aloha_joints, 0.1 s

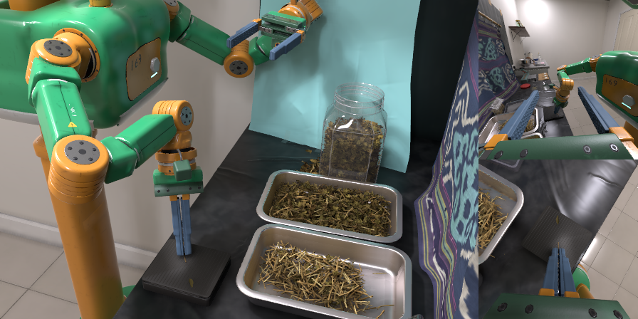R joints 64 50 -85 135 -126 108 144, 297 -214 39, 18 -33 -93, -89 -47 0, 1. L joints 46 25 -4 91 -59 98 -41, 336 45 316, -23 -97 -7, -97 22 6, 80. Torso joints 719. Camera 593 -775 613, -28 80 -53, 94 33 0
[0.804, 0.431, -0.073, 1.589, -1.028, 1.708, -0.723, 1.00, 1.110, 0.880, -1.492, 2.348, -2.203, 1.891, 2.506, 0.02, 0.719]

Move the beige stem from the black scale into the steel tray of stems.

[0.804, 0.431, -0.072, 1.589, -1.028, 1.708, -0.723, 1.00, 1.127, 0.884, -1.472, 2.364, -2.172, 1.910, 2.507, 0.06, 0.719]
